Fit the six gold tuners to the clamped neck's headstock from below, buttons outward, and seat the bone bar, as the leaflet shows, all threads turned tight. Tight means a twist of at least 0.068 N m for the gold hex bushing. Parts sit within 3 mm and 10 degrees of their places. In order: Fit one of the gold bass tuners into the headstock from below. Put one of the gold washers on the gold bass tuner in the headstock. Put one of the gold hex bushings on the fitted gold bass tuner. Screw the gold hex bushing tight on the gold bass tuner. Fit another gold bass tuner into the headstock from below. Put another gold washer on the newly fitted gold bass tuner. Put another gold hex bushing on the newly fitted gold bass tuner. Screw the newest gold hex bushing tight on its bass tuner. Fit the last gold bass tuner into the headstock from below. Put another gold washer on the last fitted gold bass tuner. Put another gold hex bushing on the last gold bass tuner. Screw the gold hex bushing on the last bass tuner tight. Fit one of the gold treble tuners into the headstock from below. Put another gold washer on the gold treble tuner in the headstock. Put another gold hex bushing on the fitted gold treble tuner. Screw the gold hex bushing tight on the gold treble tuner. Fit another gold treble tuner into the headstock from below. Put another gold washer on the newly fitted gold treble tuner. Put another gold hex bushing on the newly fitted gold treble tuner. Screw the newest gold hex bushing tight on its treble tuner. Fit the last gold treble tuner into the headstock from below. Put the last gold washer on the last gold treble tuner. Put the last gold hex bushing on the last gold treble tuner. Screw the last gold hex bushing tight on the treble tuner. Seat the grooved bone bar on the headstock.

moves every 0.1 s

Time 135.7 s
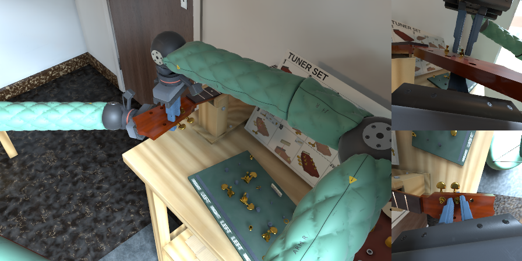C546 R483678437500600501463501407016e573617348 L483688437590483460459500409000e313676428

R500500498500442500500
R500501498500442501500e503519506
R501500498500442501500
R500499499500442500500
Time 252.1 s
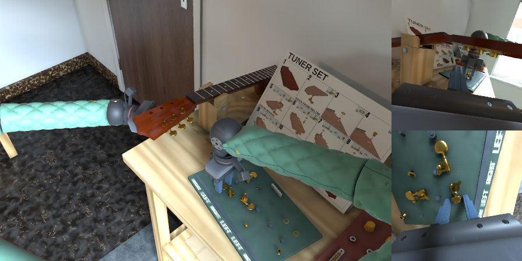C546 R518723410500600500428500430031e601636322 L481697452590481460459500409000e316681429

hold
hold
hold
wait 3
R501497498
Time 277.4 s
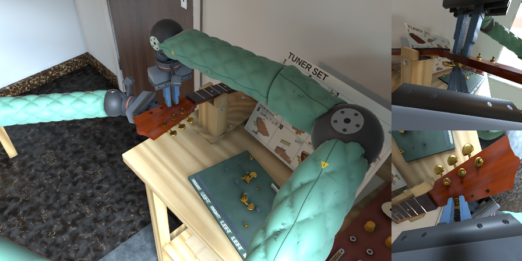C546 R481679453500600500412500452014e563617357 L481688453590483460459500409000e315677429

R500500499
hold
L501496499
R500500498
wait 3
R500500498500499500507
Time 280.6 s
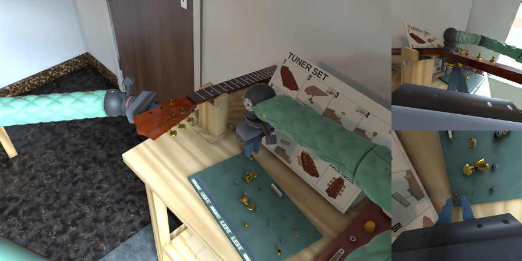C546 R541718438500600500416500445021e599641327 L481688453590483460459500409000e315677429

hold
hold
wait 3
R501502498500489500500 L500497498
R501504498500478500500e499505503
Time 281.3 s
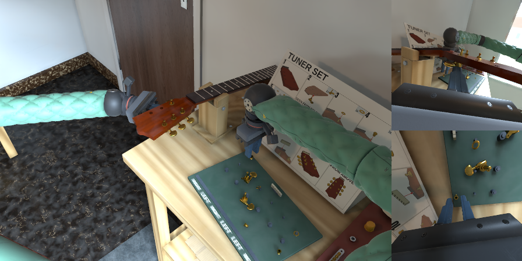C546 R541718438500600500422500437021e599641327 L481688453590483460459500409000e315677429

R501507498501471500500e498508506
R501508499501469500500e499508504
R501508498500478500500e499509504
R501505499500490500500
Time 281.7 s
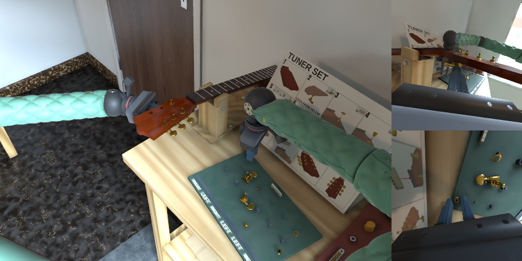C546 R542721438500600500449500414021e600643327 L481688453590483460459500409000e315677429

R500503499
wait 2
L501496498
R500500498500500500479
hold
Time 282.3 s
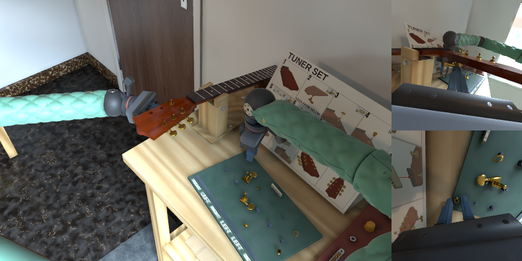C546 R541722438500600500449500414021e600644327 L481688453590483460459500409000e315677429

hold
hold
hold
hold
R500497499 L501497499
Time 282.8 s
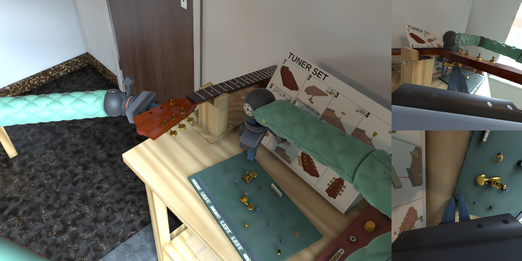C546 R541722438500600500449500414009e600644327 L481688453590483460459500409000e315677429

R500491499
R496478499500498500500
R489466500500496500500 L500497498
R476455502500494500500
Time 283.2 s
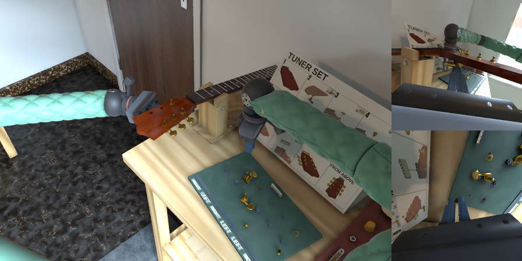C546 R538711438500600500453500412009e599640327 L481688453590483460459500409000e315677429

R465451503500493500500e483478517
R458450505500492500500e478474521
R455451505500491500500
R453456506500491500500
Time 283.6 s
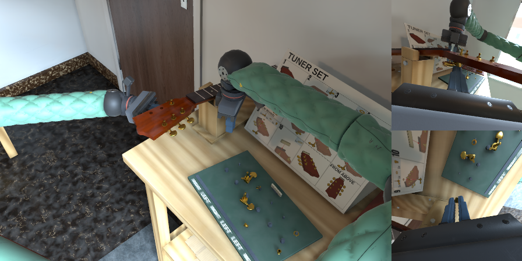C546 R521691440500600500463500407009e591629334 L481688453590483460459500409000e315677429

R450456507500492500500
R450460508500492500500
R447461510501492501500e465482529
R445466513501492500500 L501496498
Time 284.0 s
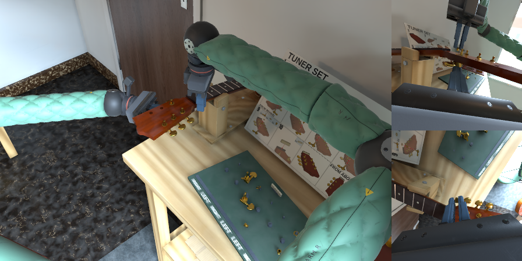C546 R499674445500600500474500403009e579621344 L481688453590483460459500409000e315677429

R445473515500492500500
R452490517500492500500
R463505516500494501500
R480513510
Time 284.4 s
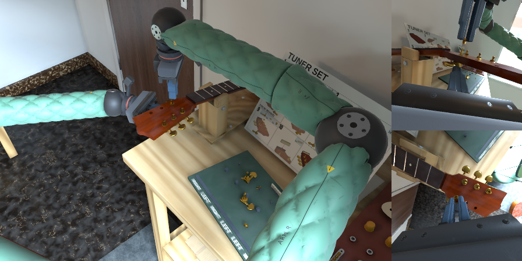C546 R481671452500600499484499401009e565619356 L481688453590483460459500409000e315677429

R494510503501499500500
R501506498
R501503497
L500497498
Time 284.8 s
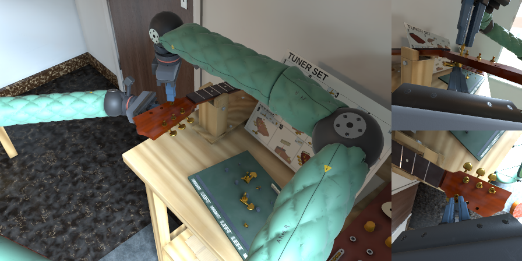C546 R481674453500600500484500401009e564620357 L481688453590483460459500409000e315677429

hold
hold
hold
R500501499500497500500
R500503499500479500500e498508505
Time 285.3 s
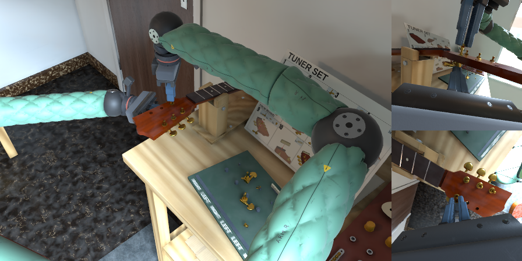C546 R480674453500600500488500401009e564620357 L481688453590483460459500409000e315677429

R500505498500460500500
R501506498500449500500
R501506498500447501500
R500504499500447501500e500517506
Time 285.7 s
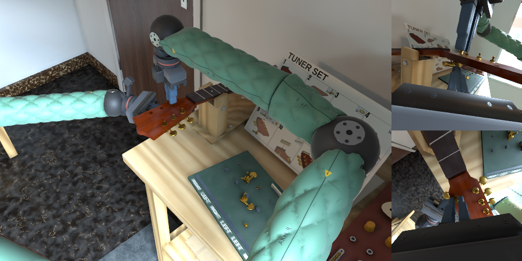C546 R480676453499600500557500418009e565626359 L481688453590483460459500409000e315677429

R501502498500447500500
R501502498500449499500 L500496498
R501502499500447500500
R500501499500448500500
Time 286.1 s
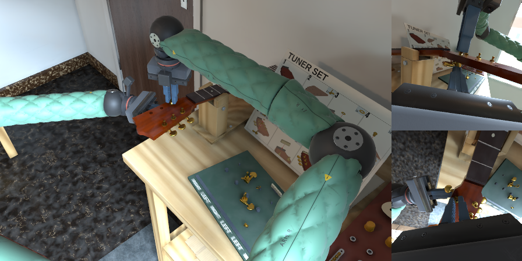C546 R480677453500600499598500479009e566631360 L481688453590483460459500409000e315677429

R501501498501448500500e498512505
R501501498501448500500
R501502498500451500500
R501502499500468500500
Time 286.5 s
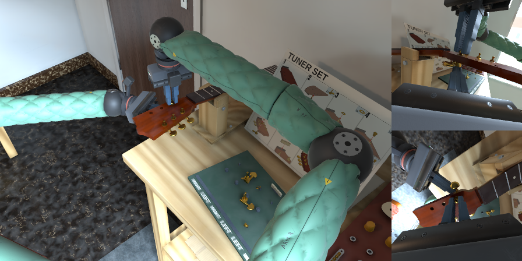C546 R481677453500600500591500541009e566636361 L481688453590483460459500409000e315677429

R500500499
hold
L501497498
R501500498500504500500
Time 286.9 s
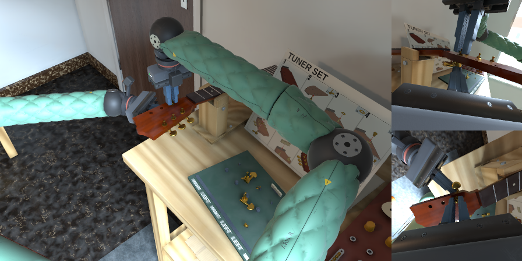C546 R481677453500600500586500551009e566637361 L481688453590483460459500409000e315677429

R501501498500522500500
R500503498500543500500e497495501
R500503499500555500500
R500502499500558500500
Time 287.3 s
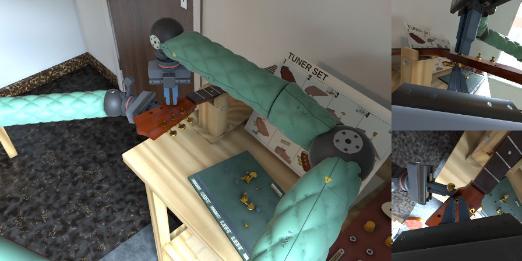C546 R480678453500600499600500492009e566634360 L481688452590483460459500409000e315677429

R500502499500558500500e496491500 L501497499
R500502499500558500500
R501502499500558499500
R501502499500559499500
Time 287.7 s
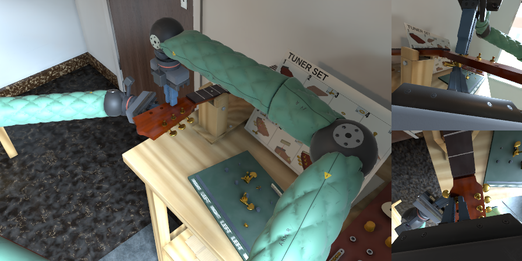C546 R480678453500600499561499421009e565629359 L481688453590483460459500409000e315677429

R501502499501559500500e495488500
R501502499501560500500
R501502499500560500500 L501496498
R500502499500560499500
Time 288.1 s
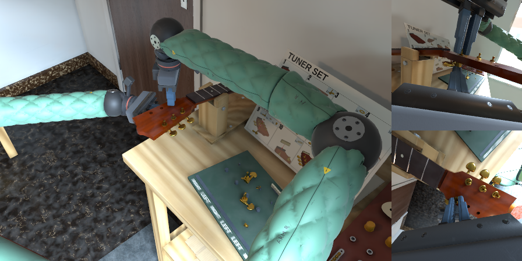C546 R480678453499600500490500400009e565623358 L481688453590483460459500409000e315677429

R500502499500558499500e492486500
R500502498500559500500
R501502498500558500500
R501502498500558499500e490484499
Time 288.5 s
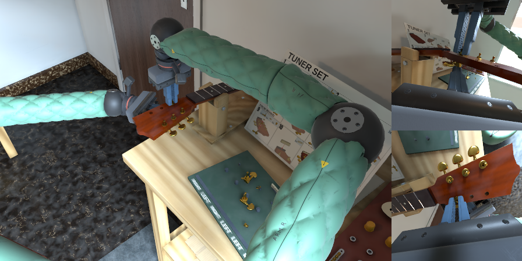C546 R480678453499600500413499450009e563616356 L481688453590483460459500409000e315677429

R501502498500559499500
R501502498500559499500 L500497498
R501502498500559500500
R501502498500559499500e486482500
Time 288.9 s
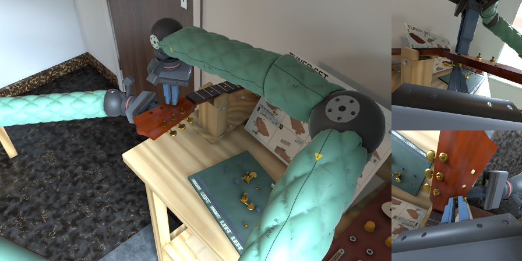C546 R481678453499600500405499532009e560608354 L481688453590483460459500409000e315677429

R501502498500558499500
R500502498500559499500
R500501498500562500500e482480500
R500501498500562500500
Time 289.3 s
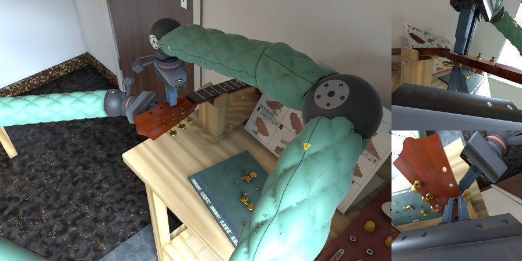C546 R481678453500600500463500593009e554598352 L481688453590483460459500409000e315677429

R500501498500561500500
R500501498499562500500
R500501498499560500500e476480499
R500501498500539499500
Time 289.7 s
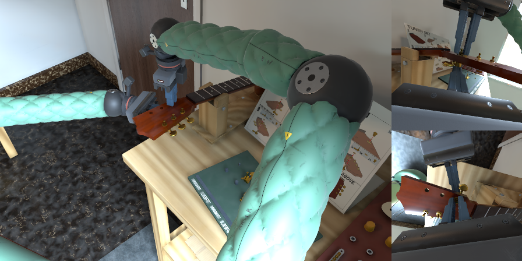C546 R481678453500600500545500589009e546588350 L481688453590483460459500409000e315677429

R500501498500516499500 L501496499
R501501498500503500500
hold
R501501498500497500510
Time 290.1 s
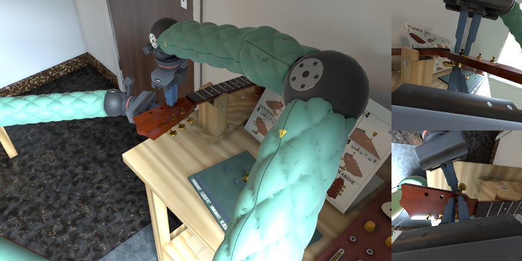C546 R481678453500600500551500586009e544586349 L481688453590483460459500409000e315677429

R500501498500477500507
R500501498500455500500
R501501498501442500500 L501497498
R501500499501439500500
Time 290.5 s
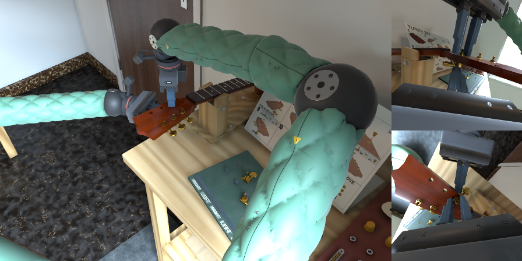C546 R481678453500600500501500600016e550593351 L481688453590483460459500409000e315677429

R500499498500439500500
R499500498500440500500e511527511
R500500499500440500500
R501500499500439500500
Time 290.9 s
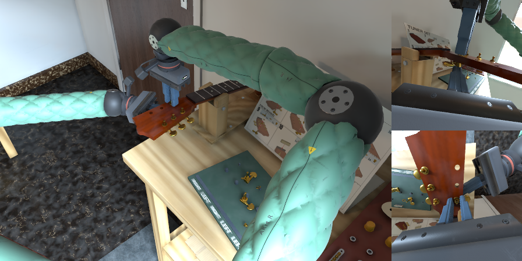C546 R481678453501600500417501556016e556602353 L481688453590483460459500409000e315677429

R501500498500438501500
R500500498500439501500e508525508
R500500498501440500500
R500500498501441500500 L500496498
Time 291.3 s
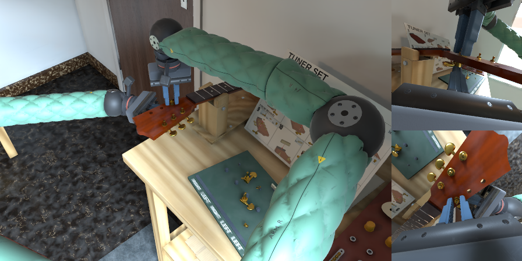C546 R481678453500600500404500473016e561612355 L481688453590483460459500409000e315677429

R500500498500443500500
R500501499500443500500e502521508
R500500499500442500500 Le506501503
R501500498500443500500
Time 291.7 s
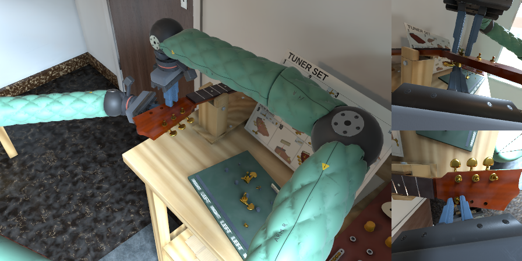C546 R481678453500600500455500411016e563619357 L481688453590483460459500409000e315677429

R500500498500442500500
R500501498500442500500 L501497498
R500499498500442501500e500516506
R501500498500442500500
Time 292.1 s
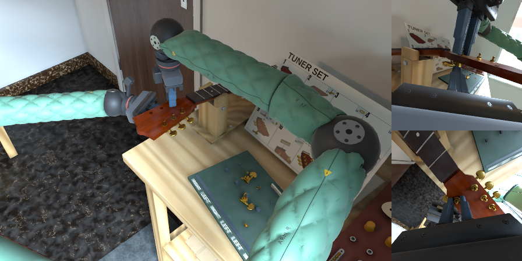C546 R481678453500600500536500407016e565626358 L481688453590483460459500409000e315677429

R501500498500443500500
R500501498500442500500
R501500499500442500500
R500500499500443500500e497512506
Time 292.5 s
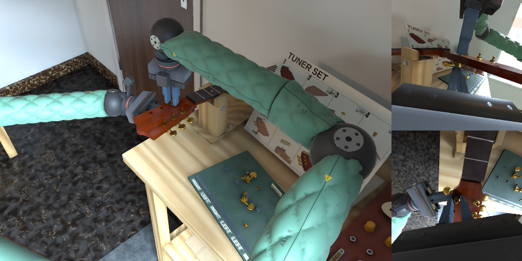C546 R481678453500600500593500463016e566632360 L481688453590483460459500409000e315677429

R500500498500450500500
R500499498500469500500
hold
hold
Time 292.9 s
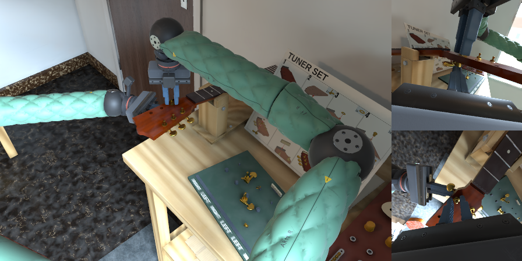C546 R481678453500600499600500500016e566634360 L481688453590483460459500409000e315677429

R500500498500500500484
hold
hold
hold
hold
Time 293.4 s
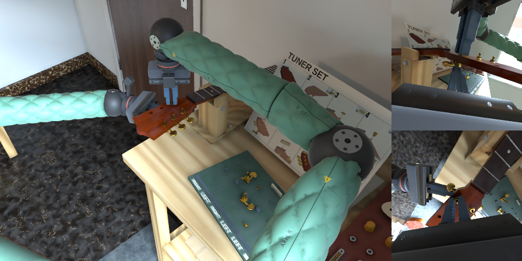C546 R481678453500600499600500500009e566634360 L481688453590483460459500409000e315677429

R500500499501516500500 L501496498
R500500499501538500500
R500500499500552500500
R501500499500556500500e496491500
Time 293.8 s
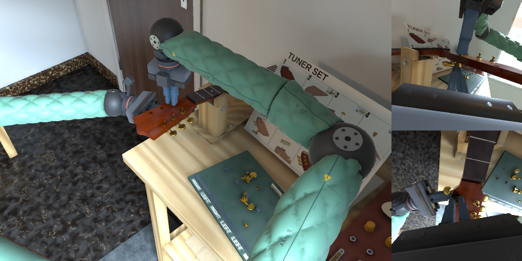C546 R480678453500600499586499448009e566632360 L481688453590483460459500409000e315677429

R501500498501556500500
R501500498501556500500
R501500498500556500500e495489500 L501497498
R501500498500556500500
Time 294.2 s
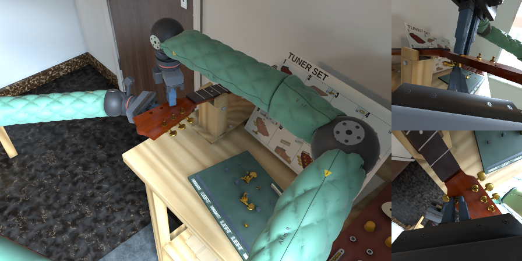C546 R480678453499600500521500402009e565626359 L481688453590483460459500409000e315677429

R501500498500556500500
R501500498500556499500
R501500498500557499500e492486500
R501500498500556499500
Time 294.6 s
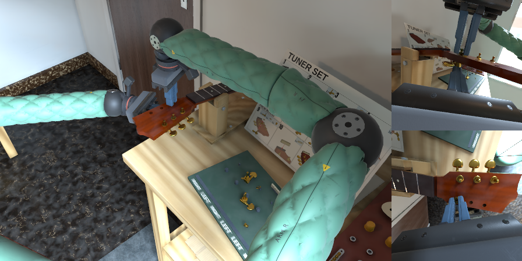C546 R480678453500600500444500417009e564620357 L481688453590483460459500409000e315677429

R501500498500555500500
R501500498500555500500e491486500
R501500498500557499500
R500500498500555499500
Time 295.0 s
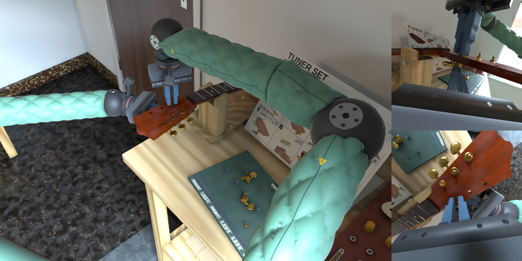C546 R481678453500600500402500482009e562613355 L481688452590483460459500409000e315677429

R500500498500557499500 L500496499
R500500498500557500500e488484500
R500500498500555500500
R500500498500556500500
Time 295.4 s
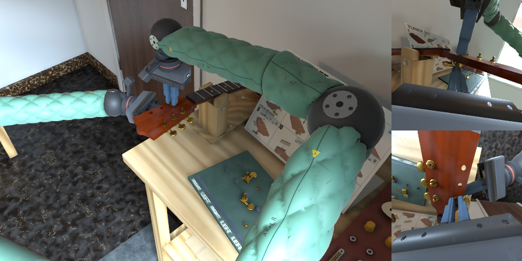C546 R481678453500600500419500559009e558605354 L481688453590483460459500409000e315677429

R500500498500556500500e485483500
R500500498500556500500
R500500498500556500500 L501497498
R500500498500556500500
